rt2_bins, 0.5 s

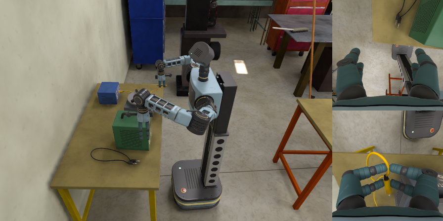R 280 -461 151, -8 1 -100, 6 100 0, 1, tips 19 -7 109, 19 10 108, -19 11 108, -19 -13 108. L 436 311 382, 0 0 -100, 0 -100 0, 112, tips 19 66 131, 19 -66 131, -19 -66 131, -19 66 131. Base. Camera 402 1248 1268, -7 -77 -63, -100 9 1

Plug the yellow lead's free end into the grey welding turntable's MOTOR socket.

0 121 210 85 127 143 87 255 128 128 128 128 128 128 128 128 128 128 128 128 128 128 128 128 128 128 0 128 128 128 128 128 128 128 128 128 128 128 128 128 128 128
